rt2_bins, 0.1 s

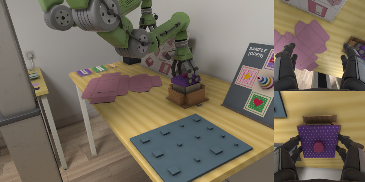R 576 -31 113, 6 -6 -100, 2 100 -6, 91, tips 18 -55 147, 18 52 147, -18 52 147, -18 -55 147. L 575 273 249, 0 0 -100, 31 -95 0, 126, tips 18 74 147, 18 -74 147, -18 -74 147, -18 74 147. Base. Camera -49 -779 476, 40 83 -39, 87 -48 -10

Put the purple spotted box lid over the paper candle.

0 129 127 128 128 128 128 100 128 128 128 128 128 128 128 128 128 128 128 128 128 128 128 128 128 128 0 128 128 128 128 128 128 128 128 128 128 128 128 128 128 128
